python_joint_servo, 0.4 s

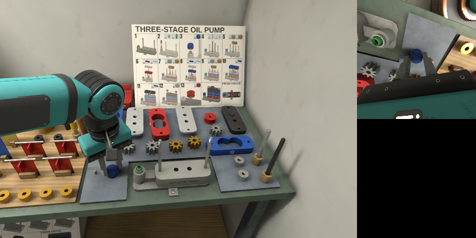R joints -6 -13 121 0 72 -77, 504 50 28, 0 1 -100, -99 13 0, 30. Camera 337 -333 512, 57 53 -63, 71 -70 5
arm.servo_j([-0.110, -0.228, 2.117, 0.007, 1.252, -1.337])
arm.gripper.move(0.030)

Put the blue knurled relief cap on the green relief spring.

arm.servo_j([-0.093, -0.236, 2.067, 0.005, 1.304, -1.506])
arm.gripper.move(0.023)
